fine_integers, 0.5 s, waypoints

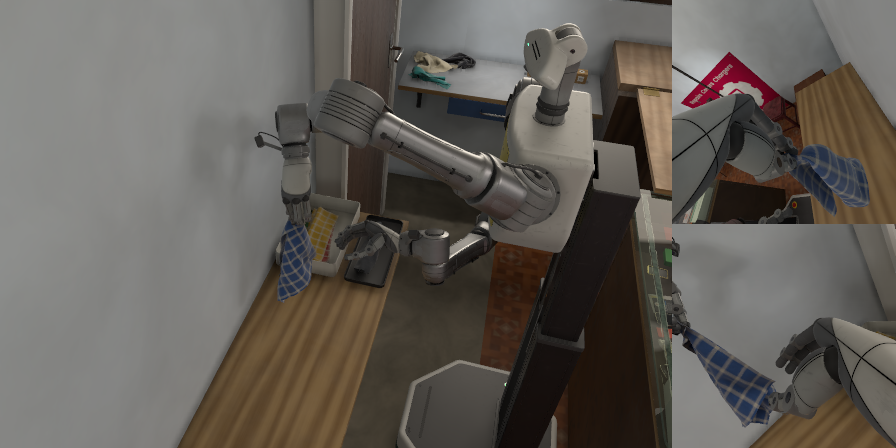R 473 119 285, 75 58 -33, 64 -75 14, 36, tips 14 25 134, 25 76 136, 7 77 135, -12 77 132. L 572 202 431, -10 -3 -99, 31 -95 0, 0, tips 17 -40 135, 25 -53 135, 7 -53 136, -11 -51 131. Base. Camera 178 1222 1371, 21 -72 -66, -96 -29 1
47332,11872,28481,-21560,-9157,-16135,3552,1434,2478,13394,2502,7649,13561,654,7651,13549,-1168,7701,13170,57249,20174,43102,30838,4920,-1692,0,1681,-4025,13452,2516,-5292,13533,683,-5264,13592,-1148,-5124,13129,0,0,0

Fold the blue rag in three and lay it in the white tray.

47321,11883,28482,-21560,-9155,-16133,3517,1493,2543,13485,2518,7576,13560,654,7582,13536,-1164,7615,13171,57266,20192,43099,30841,4923,-1689,0,1975,-6492,12457,2143,-3990,12951,579,-4413,13120,-1149,-5151,13128,-1,1,3
